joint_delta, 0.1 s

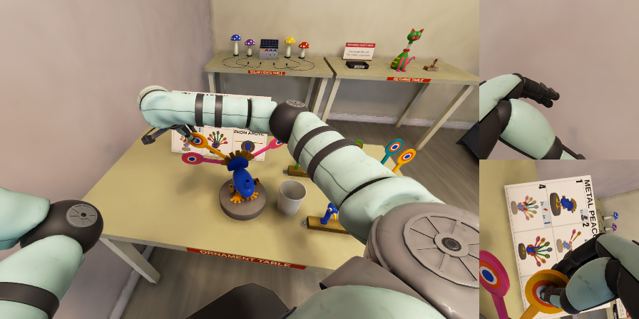R joints 81 34 -64 84 89 -130 106, 563 -136 301, -6 -41 -91, 98 -18 1, 2, tips 13 31 104, 18 46 105, 4 45 105. L joints 79 -10 48 131 -31 -98 89, 408 448 570, 94 29 -20, 32 -93 17, 81, tips 13 10 103, 18 -89 104, 3 -89 105. Torso joints 447. Base. Head -28 43. Camera 68 -39 653, 65 -35 -68, -47 -88 0

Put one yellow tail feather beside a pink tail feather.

R500500500500500500500502t500499500i500501500m500501500 B500500500
